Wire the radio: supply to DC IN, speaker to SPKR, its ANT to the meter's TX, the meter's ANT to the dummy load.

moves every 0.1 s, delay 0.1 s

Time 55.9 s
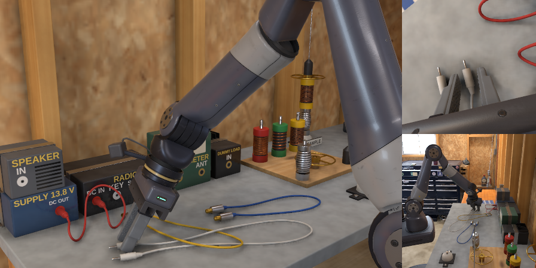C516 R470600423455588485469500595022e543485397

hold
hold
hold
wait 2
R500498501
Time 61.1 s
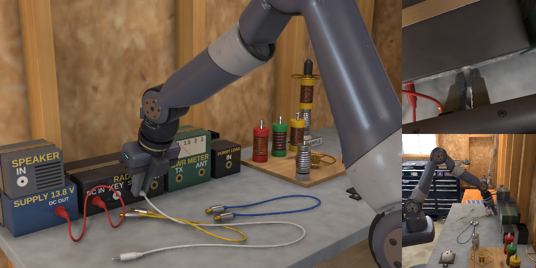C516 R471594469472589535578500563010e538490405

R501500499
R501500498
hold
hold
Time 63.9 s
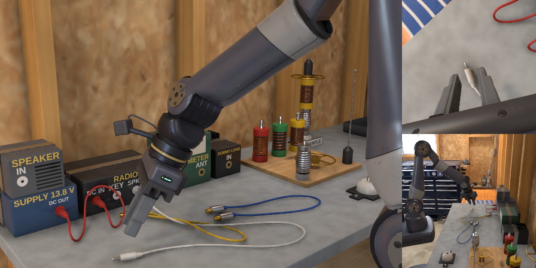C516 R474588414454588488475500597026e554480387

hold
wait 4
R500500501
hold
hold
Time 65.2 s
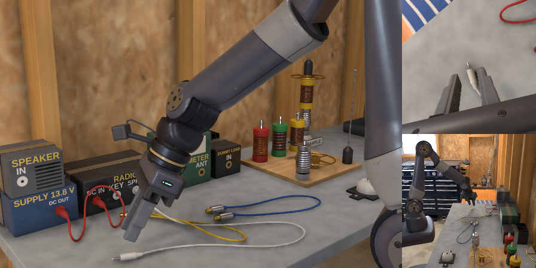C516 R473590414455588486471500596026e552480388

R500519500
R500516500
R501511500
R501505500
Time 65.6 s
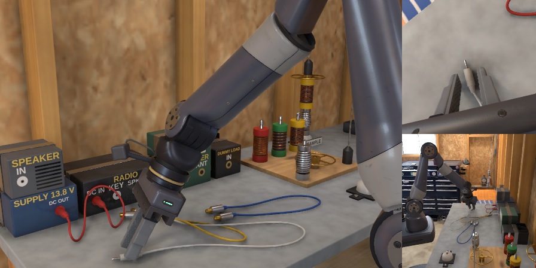C516 R473599413455588484468500595026e546483392

hold
R500501500
R500501500500499500474
hold
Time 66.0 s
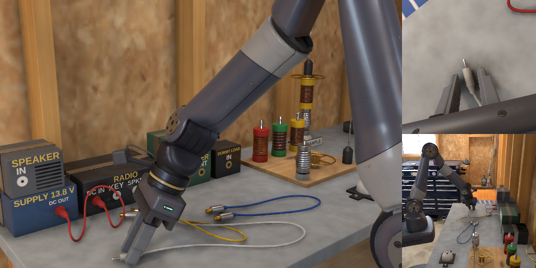C516 R473600413455588485468500595026e545483392

R500501500500500500500
hold
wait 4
R501498500
R500493500
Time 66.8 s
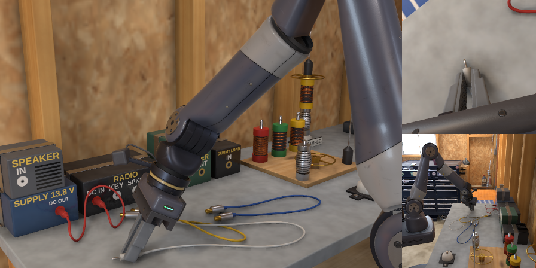C516 R473600413455588484467500595010e545483392

R498486500500502500500
R495480500500505500500
R490475500500510500500
R485471500500515500500
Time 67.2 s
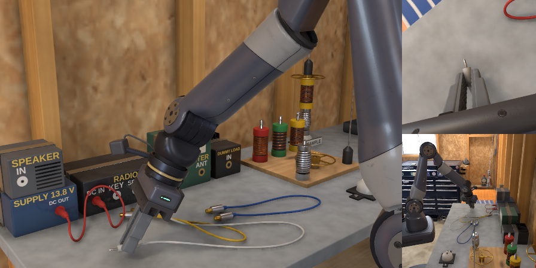C516 R472595413455588486471500596010e549482390

R479470500500520500500
R473470500500525500500
R469470502499529501500
R468471504499530501500
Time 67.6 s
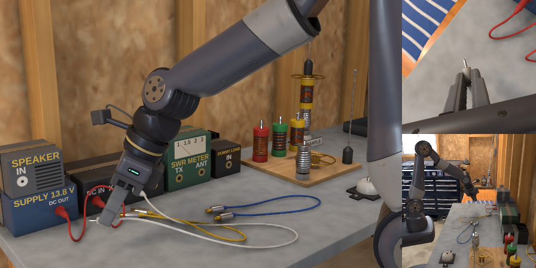C516 R463582413454589500500500600010e552480384

R467473508499530501500
R465473513500530501500
R465474517500529500500
R466475519500528500500
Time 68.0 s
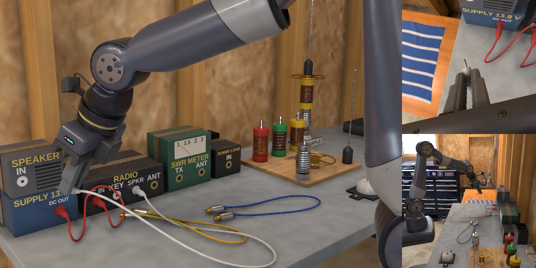C516 R448570417458588520543500590010e546481382

R471479517500524501500
R476483514500519501500
R484488510500513501500
R491493506500508501500
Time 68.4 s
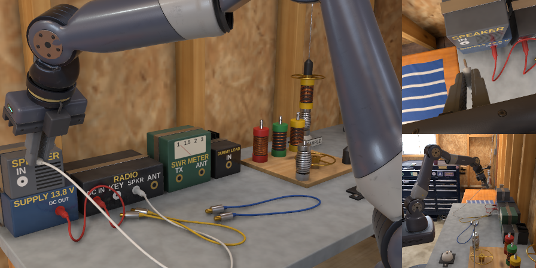C516 R434561424468588534573500569010e533487384

R497496503500504500500
hold
hold
hold
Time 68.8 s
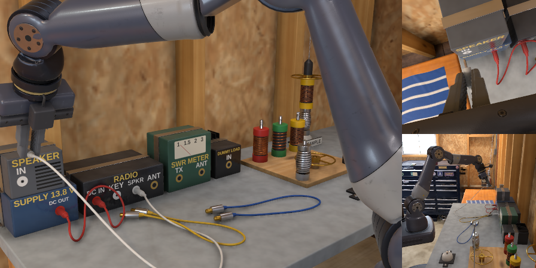C516 R431559426470588537578500563010e530489384

hold
R501502501
R500507501
R499514502
R499519502
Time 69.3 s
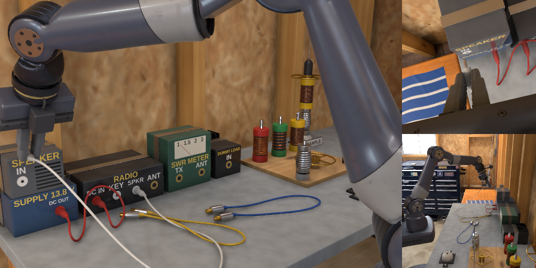C516 R431561426470588537578500563010e529489385

R499523503
R499523503500499501500
R499521503
R498516504
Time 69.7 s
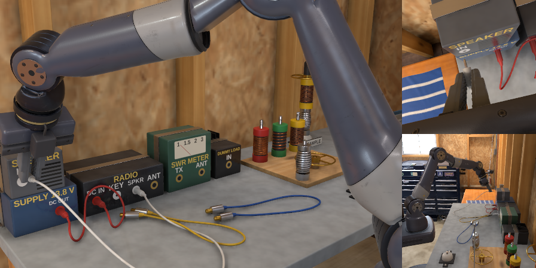C516 R430572427470588536577500564010e526491386

R497510505
R496504506
R496500507
R495499507
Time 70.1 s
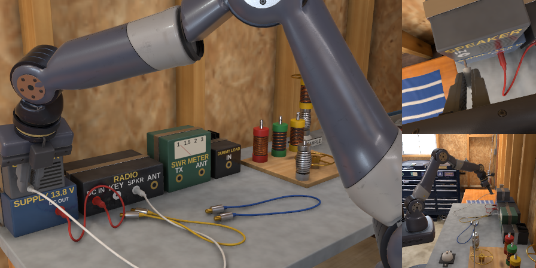C516 R428576429470588536577500564010e523493387

R495499507
R494499508
R492499509
R492499509
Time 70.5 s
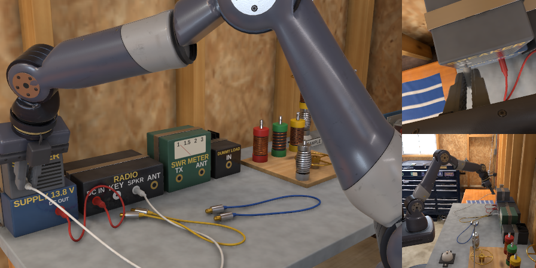C516 R426576432471589536577500563010e521495389

R492498510
R491499510
hold
hold
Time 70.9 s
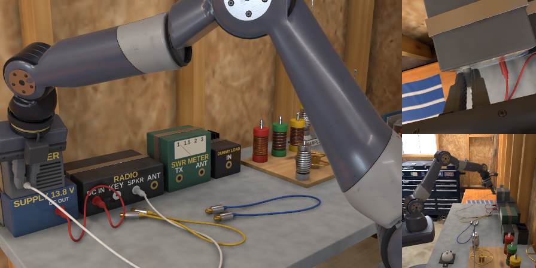C516 R425576433472589535578500563010e519496390

R496499505
R498499502
R500499500
R501499499
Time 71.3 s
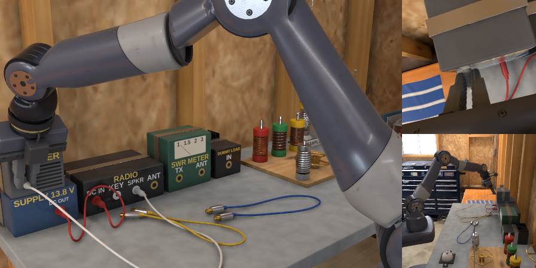C516 R425576433471589536577500563010e520496390

R502499499
hold
hold
R501499499500500500517
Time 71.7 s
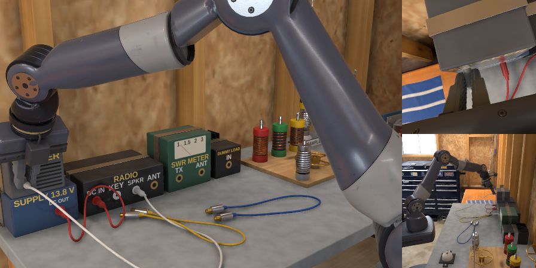C516 R425576433470588536577500563010e521495389

hold
hold
hold
R502497500
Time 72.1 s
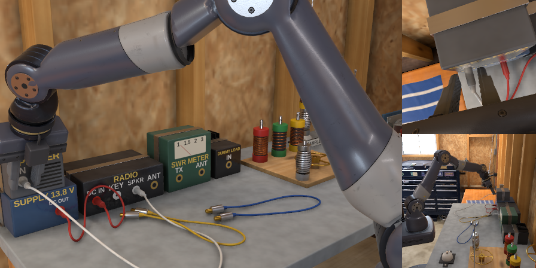C516 R425576433470588536577500563027e521495389

R503495499
R505490496
R507484493
R512480493500498500500
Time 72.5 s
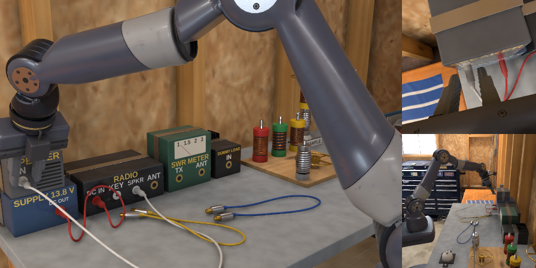C516 R426573431470588536577500564027e522494388

R519479494500494500500
R529483497500489500497
R538491502500484500500
R545497507500480500495
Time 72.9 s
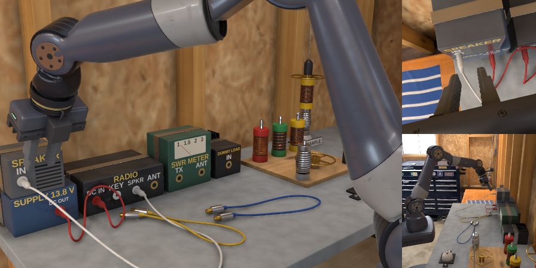C516 R436565429465588533569500573024e532488386

R548503510500477500500
R548507513501475500500
R546511517501474500500
R542515522500475500500
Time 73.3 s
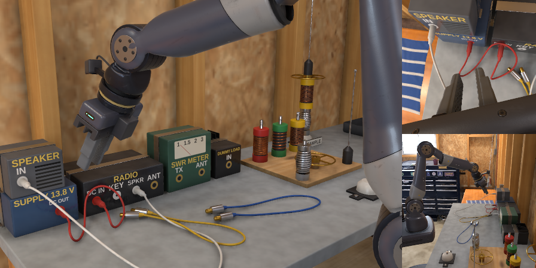C516 R456567434455588519539500592021e549481386

R538519525500477500500
R531523524501480500500
R522527522501484500500
R512529520500488500500
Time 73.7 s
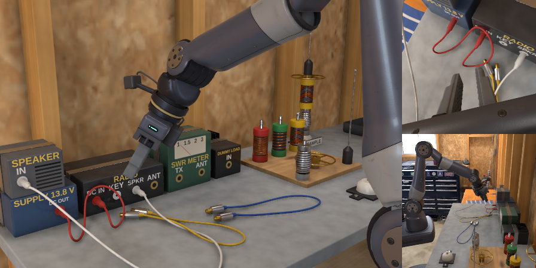C516 R472576445451587504508501600021e554480391

R503528515500494500500
R499523510501498499500
R498516506
R499508502
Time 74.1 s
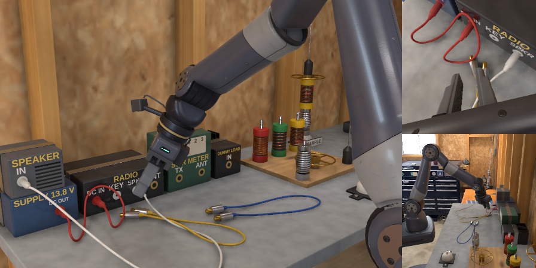C516 R473587451451587500500500600021e549484401

R500503501
hold
hold
R500499499
R499502499500498500500
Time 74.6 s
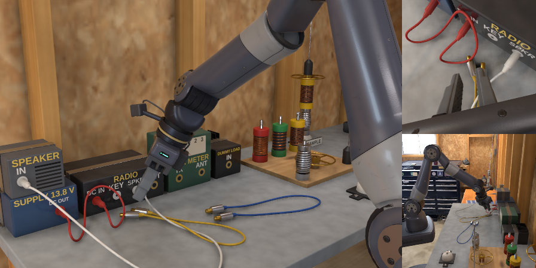C516 R473589451451587500500500600021e547485402

R496507500500496500500
R493511501500496500500
R490513500
R490513500
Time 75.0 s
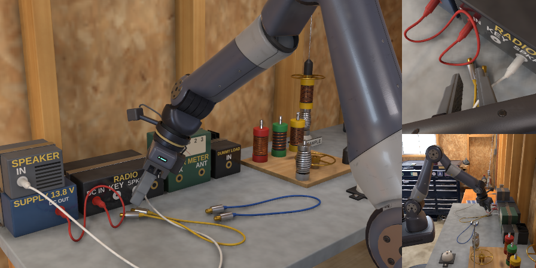C516 R471592451452587498496500600021e545487404

R491512500
R493511499
R495509499
R497506498500500500496
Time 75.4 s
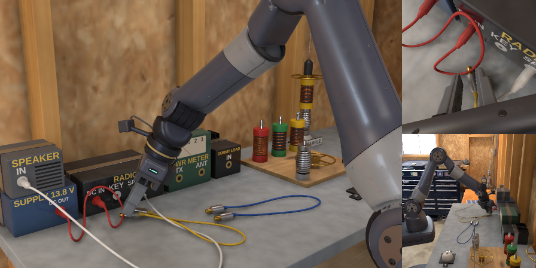C516 R467598451452587498495500600021e540490407

R500503496
R501501493
R501500492
R502500493
